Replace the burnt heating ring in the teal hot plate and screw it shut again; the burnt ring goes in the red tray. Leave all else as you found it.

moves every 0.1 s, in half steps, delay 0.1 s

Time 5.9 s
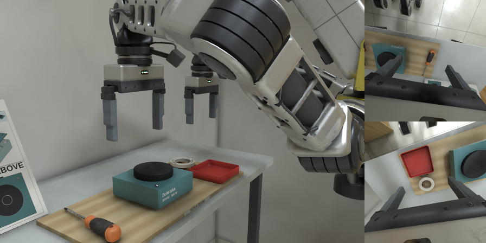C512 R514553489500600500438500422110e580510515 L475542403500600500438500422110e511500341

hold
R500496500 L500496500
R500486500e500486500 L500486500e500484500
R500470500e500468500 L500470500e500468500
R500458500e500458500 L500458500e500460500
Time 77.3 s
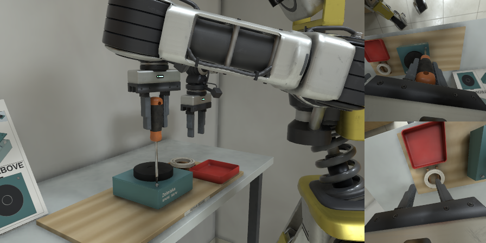C512 R511568505500600500442500419050e566509552 L483546434500600500407500463033e482497362

L502500499500614500500e498510501
L502500499500614500500
L502500499500614500500
L502500499500614500500e497514499
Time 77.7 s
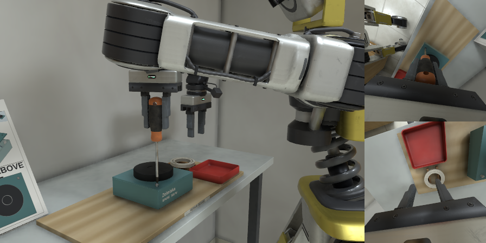C512 R511568505500600500442500419050e566509552 L483546434500600500412500547033e481500362

L502500499500614500500
L499498498503614501500e499508498
L499500498502614499500
L501500497500614500500
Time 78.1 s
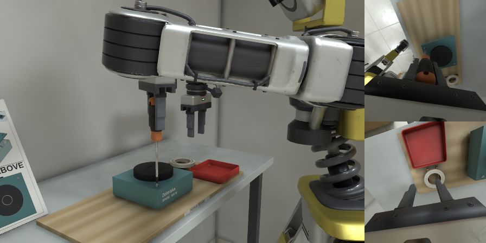C512 R511568505500600500442500419050e566508552 L483546433500600500479500598033e481502362

L500500500500614500500e499508498
L500500500500614500500
L499500498500614500500
L499502498502606499500
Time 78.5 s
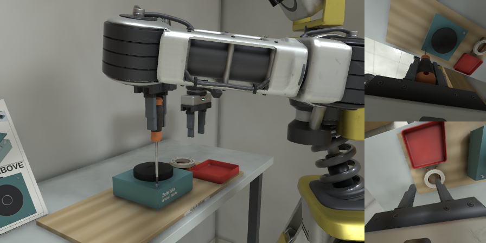C512 R511568505500600500442500419050e566508552 L483546433500600499561500579033e481505362

L500508500502566499500
L500514500
hold
L500506500500500500500
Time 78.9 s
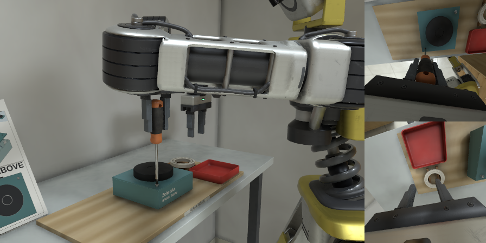C512 R511568505500600500442500419050e566508552 L483547433500600500582500558033e481506362

hold
hold
L500506500500452500500e501494497
L500506500500402500500
L501506502500386500500
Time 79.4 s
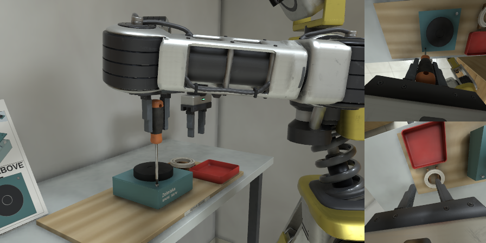C512 R511568505500600500442500419050e566508552 L483547433500600500566500576033e481505362

L501506502500384500500e502488499
L501506502499384498500
L501506502499384498500
L501506502500384500500
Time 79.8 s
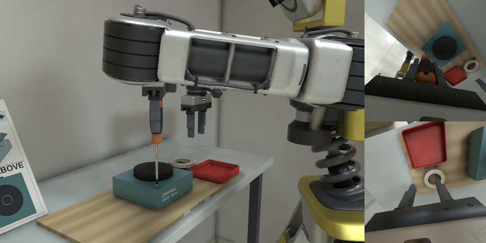C512 R511568505500600500442500419050e566509552 L483547433500600500485500599033e481503362

L501506502500384500500
L499506503499384498500e502486499
L499506503499384498500
L498506501500382500500
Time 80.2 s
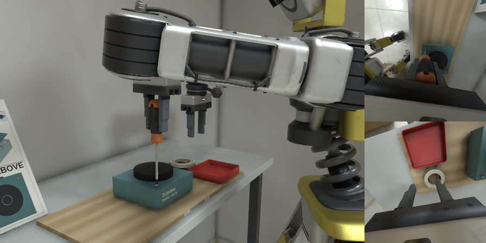C512 R511568505500600500442500419050e566509552 L483547434500600499415500553033e481500362

L498506501500382500500
L498506501502384499500
L498506501500384500500e502486496
L498506501500384500500
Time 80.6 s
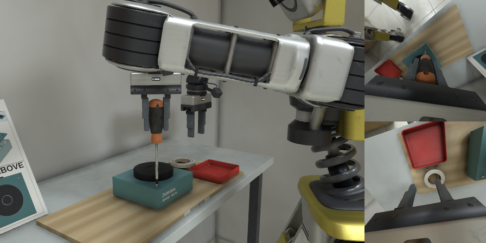C512 R511568505500600500442500419050e566508552 L483547434500600500405500469033e482498362

L498506501500384500500
L497506499502382499500e504486495
L497506499502382499500
L499506498500384500500
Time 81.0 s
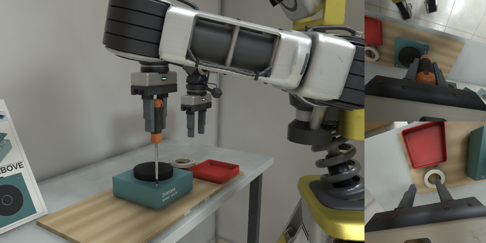C512 R511568505500600500442500419050e566509552 L482547434500600500463500407033e482495362

L500506500500384500500
L499506498500384500500e505482497
L499504498500392500500
L500498500500432500500
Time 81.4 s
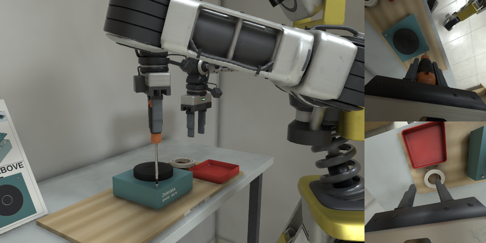C512 R511568505500600500442500419050e566509552 L482547433500600500546499411033e483491361

L500492500501482502500
L500490500501542502500
L498494501500584500500
L499498503500578500500
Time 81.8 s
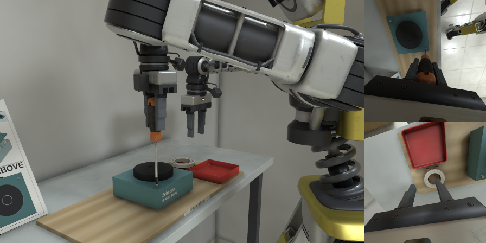C512 R511568505500600500442500419050e566509552 L482546433500600500542500409033e483492361

L499500503500552500500
L500500500500540500500
L500500500500538500500e500500500
L500500500500538500500
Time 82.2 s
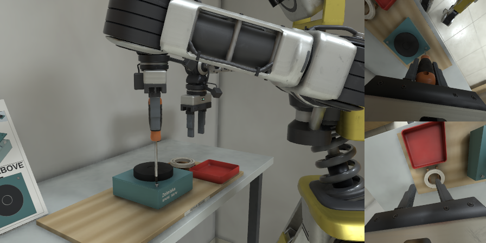C512 R511568505500600500442500419050e566509552 L482546434500600500502500400033e483493362

L501500502500542500500
L503500501500568500500
L500500500500598500500
L500500500500612500500e497512499
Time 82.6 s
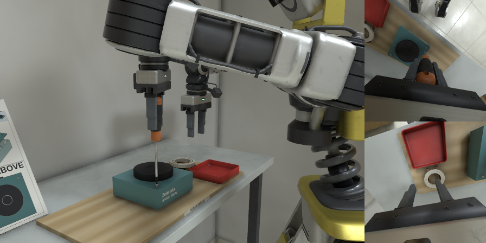C512 R511568505500600500442500419050e566509552 L482546434500600500458500409033e482496362

L503500501500614500500
L503498501500614500500
L501500502500614500500
L500500500500614500500e498510501
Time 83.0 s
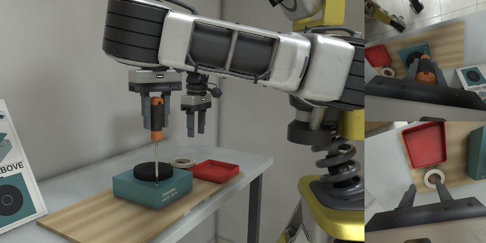C512 R511568505500600500442500419050e566509552 L483546434500600500403500474033e481499362

L502500499500614500500
L502500499500614500500
L502500499500614500500e498510501
L502500499500614500500
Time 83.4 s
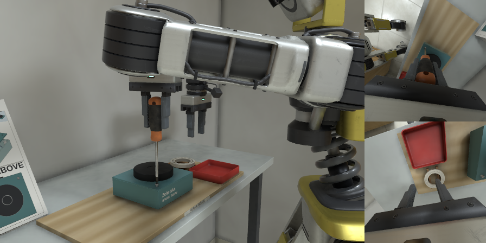C512 R511568505500600500442500419050e566509552 L483546434500600500418500557033e481502362

L502500499500614500500
L501500497502614499500e499510498
L499500498502614499500
L499500498500614500500
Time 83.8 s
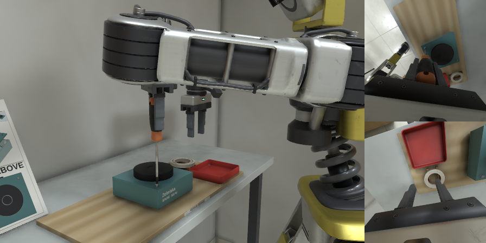C512 R511568505500600500442500419050e566508552 L483546433500600500490500600033e481504362

L499500498501614502500e500504500
L499500498500614500500
L499500498500606500500
L500506500502564499500
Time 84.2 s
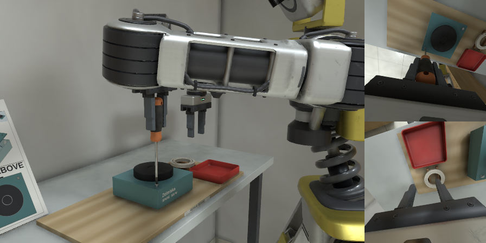C512 R511568505500600500442500419050e566509552 L483546433500600499569500572033e481506363

L500510500500522500500
L500506500500504500500
L500502500
hold
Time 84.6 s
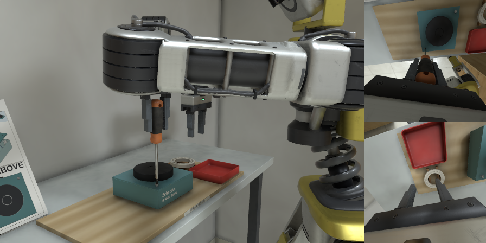C512 R511568505500600500442500419050e566509552 L483547433500600500582500557033e481507362

hold
L500502500500452500500
L501502502500402500500e501492497
L501502502498386501500
L501502502498384501500
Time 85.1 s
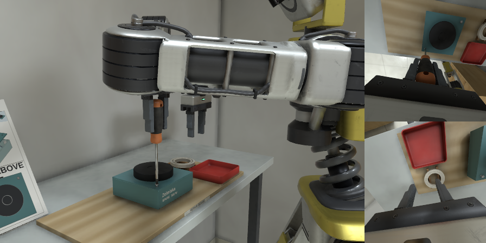C512 R511568505500600500442500419050e566509552 L483547433500600500547500588033e481505362

L501502502500384500500
L501502502500386500500e501488494
L501502502500386500500
L499502503500386500500
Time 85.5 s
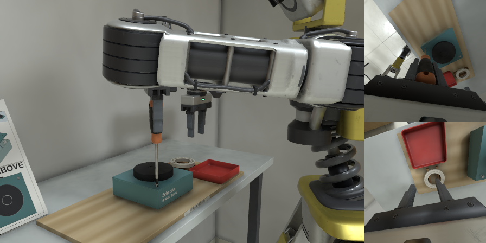C512 R511568505500600500442500419050e566508552 L483547433500600500462500593033e481503362

L499502503500386500500
L498502501500386500500e502488499
L498502501500386500500
L498502501500386500500
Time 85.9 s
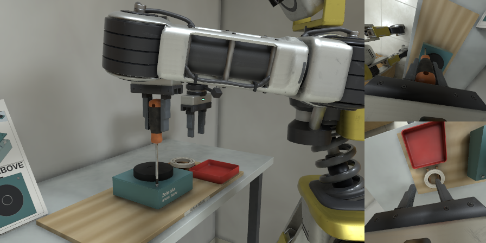C512 R511568505500600500442500419050e566509552 L483547434500600500405500531033e481501362

L498502501500386500500e502488499
L498502501500384500500
L497502499500384500500
L497502499500386500500e503484498
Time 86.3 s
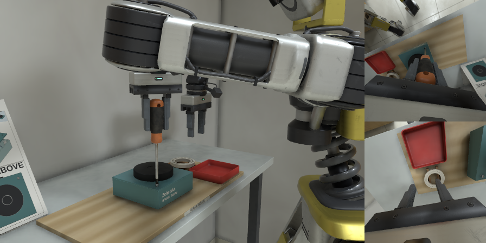C512 R511568505500600500442500419050e566508552 L483547434500600499415499447033e482499362

L497502499500386500500
L497502499500386500500
L499502498500386500500
L499502498501386502500e504484495
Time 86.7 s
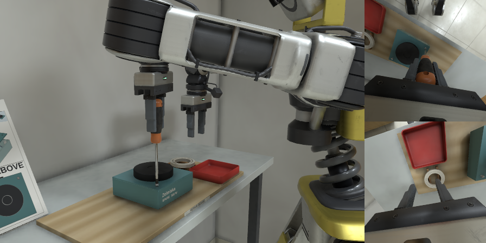C512 R511568505500600500442500419050e566509552 L482547434500600499486499401033e482496362

L499502498501386502500
L499502498500384500500
L499502498500384500500e505482497
L500502500500394500500
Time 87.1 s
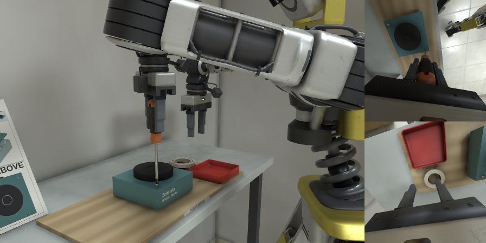C512 R511568505500600500442500419050e566508552 L482547433500600500567500426033e483492361

L500502500500434500500
hold
hold
hold
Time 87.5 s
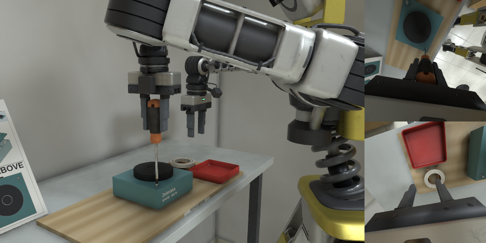C512 R511568505500600500442500419050e566508552 L482547433500600500591500458033e484491361

L500490500
L500478500500502500500
L500464500501516502500
R499500498500498500512 L499456498501536502500
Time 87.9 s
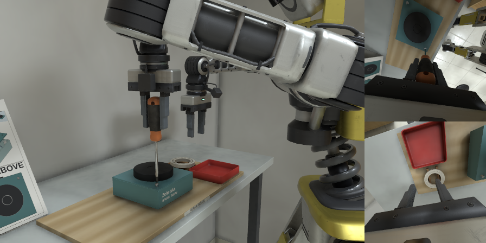C512 R511568505500600500442500419050e566508552 L482544433500600500590500456033e484489361

R491500487500494500500 L499448487500558500500
R482500471500486500521 L501446471499578498500
R468500447500474500500 L500460441500588500500e510498449
R457500425500466500513 L500480412500594500500e515510419
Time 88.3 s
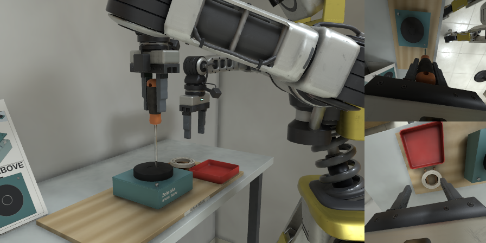C512 R508568501500600500448500414075e557507551 L482533428500600500559500419033e485488354

R448500412500460500500e388472463 L501492397500596500500
R446500409500458500513 L500496396500596500500
R444500410500456500500 L500496396500596500500
R446500409500456500509 L502496399497594499500e543516411
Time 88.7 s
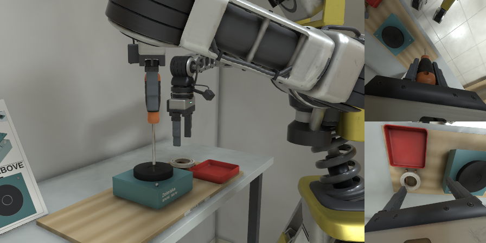C512 R497568482501600500477500403101e532502540 L482531406500600501490501401033e491494334

R446500409498458501500 L502496418497576499500e543502430
R447502413498460501500 L501498442499554498500e532504453
R451508424500468500500 L501500471500528500500
R460512438500478500500 L500500493500508500500
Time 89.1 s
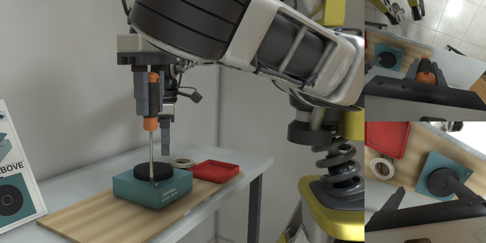C512 R485568462501600500508500400110e514501524 L483530390500600500443500418033e498495322

R473512458499488503500
R483510478
R492506491
hold
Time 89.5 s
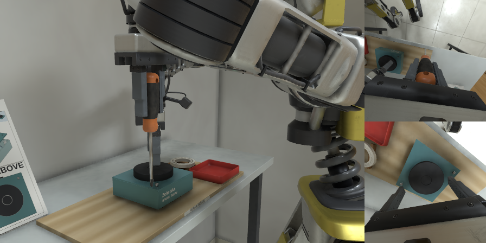C512 R479571454500600500516500401110e509503518 L483530390500600500442500419033e498495322

hold
hold
hold
R502506499
R503514501
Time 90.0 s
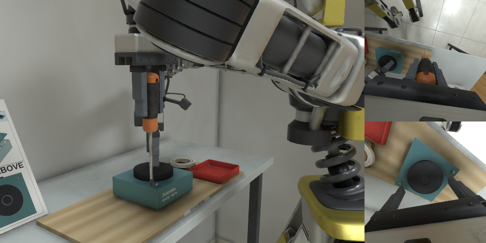C512 R479571454500600500516500401110e510503518 L483530390500600500442500418033e498495322

R503524501499498498500
R503532501
R502534499500500500500
R499528498
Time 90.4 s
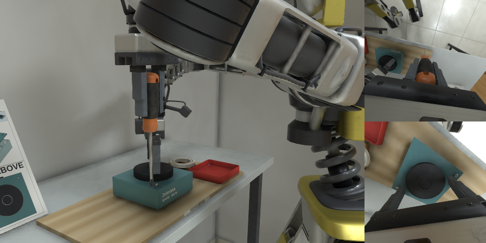C512 R480577454500600500516500401110e509506518 L483530390500600500442500418033e498495322

R500520500
R500512500
R500506500
hold
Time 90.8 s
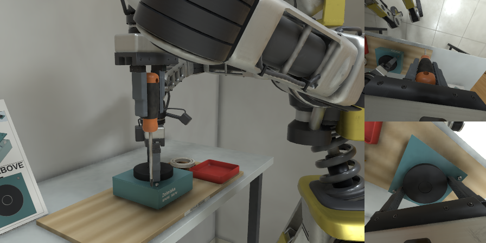C512 R480580454500600500516500401110e509508518 L483530390500600500442500418033e498495322

hold
R500500500500500500477
hold
hold
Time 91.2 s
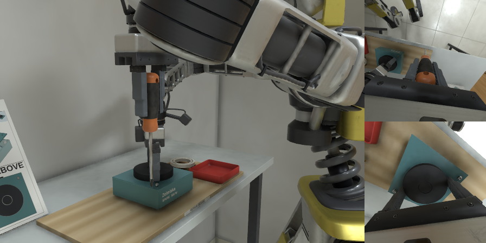C512 R480581454500600500516500401102e509508518 L483530390500600500442500418033e498495322

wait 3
R500496500
R500492500
R500484500
R502476499
R500472500
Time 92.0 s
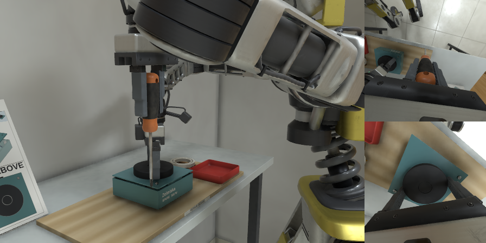C512 R480578454500600500516500401102e509507518 L483530390500600500442500418033e498495322

R500468500
R500472500
R500480500
hold
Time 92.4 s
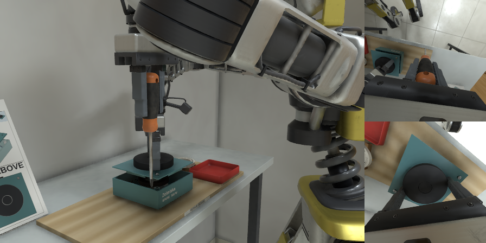C512 R480573454500600500516500401102e509504518 L483530390500600500442500418033e498495322

hold
hold
R492496488
R481496474
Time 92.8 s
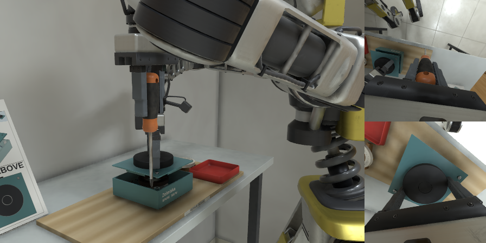C512 R479572453500600500516500401102e509504517 L483530390500600500442500418033e498495322

R468496454
R456496438e466498432
R448496426e464500418
R445496421e468506413
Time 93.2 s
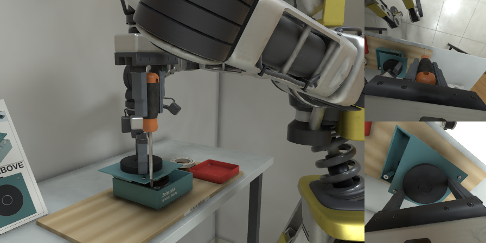C512 R470572440501600500516500401102e502505503 L483530390500600500442500418033e498495322

R445500421e474512412
R447504425e480516410
R453518435e488522418
R461532447e493526426
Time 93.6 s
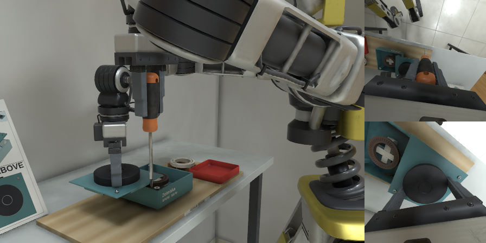C512 R459574424501600500516500401102e497509484 L483530390500600500442500418033e498495322

R473546465
R485554481 L500498500
R494552494
R499544498
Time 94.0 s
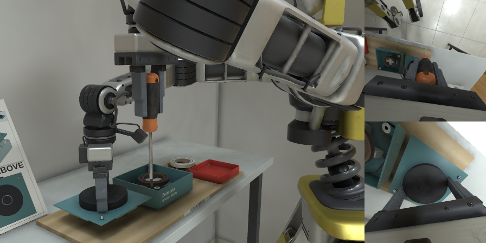C512 R455586419501600500516500401102e497516475 L482530390500600500442500418033e498495322

R500532500
R500522500
R500512500
R500506500
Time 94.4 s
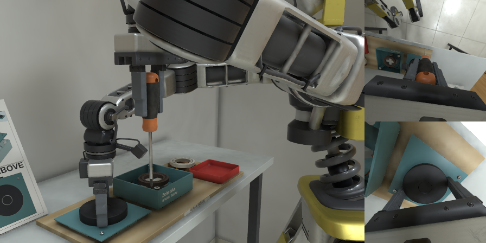C512 R455592419500600500516500401102e498519474 L482530390500600500442500418033e498495322

hold
R501502502500500500510
hold
hold
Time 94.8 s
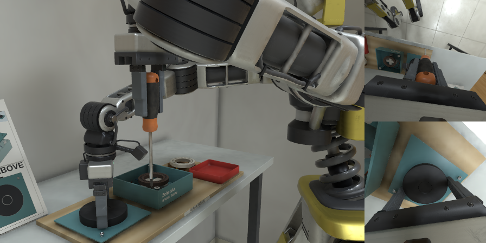C512 R455592419500600500516500401110e498519474 L483530390500600500442500418033e498495322

hold
R500500500
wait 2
R500494500
R500484500
R500466500500506500500
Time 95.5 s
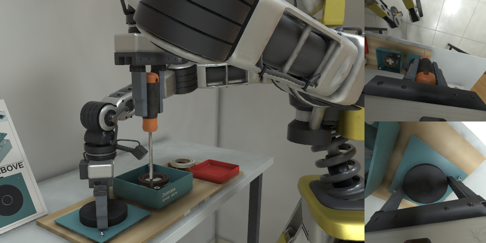C512 R455590419500600500516500401110e498519474 L482530390500600500442500418033e498495322

R501452502500512500500
R506444510500520500500
R516444521500530500500
R529456541500536500500
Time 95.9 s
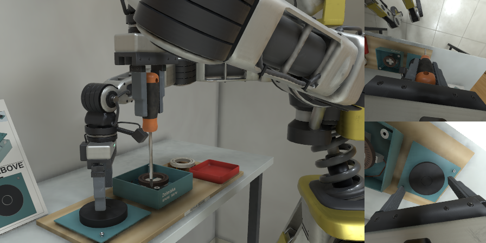C512 R456579421500600500501500400110e497512479 L482530390500600500442500418033e498495322

R541472557500538500494
R549484569499540498500
R553492575499540498489
R557498578502538499500e527478587
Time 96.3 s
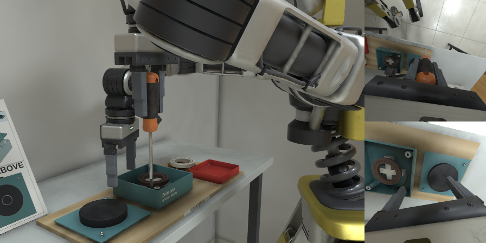C512 R466574435500600499471499404099e500506498 L482530390500600500442500418033e498495322

R556500576502538499495
R549502569499536498500
R542506558499530498500
R531510542501522497500
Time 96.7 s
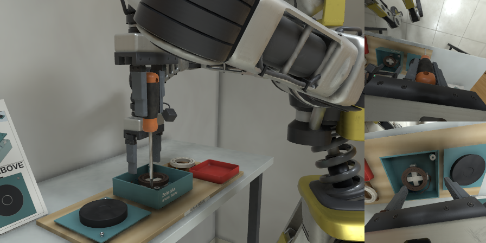C512 R477575450499600499447499415094e507504514 L483530390500600500442500418033e498495322

R519508526502514499500
R509504513
hold
hold
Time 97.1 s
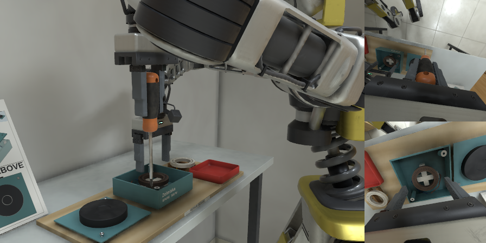C512 R480576454500600500442500419094e509504518 L483530390500600500442500418033e498495322

hold
R499508498
R500516500
R500526500
R500534500
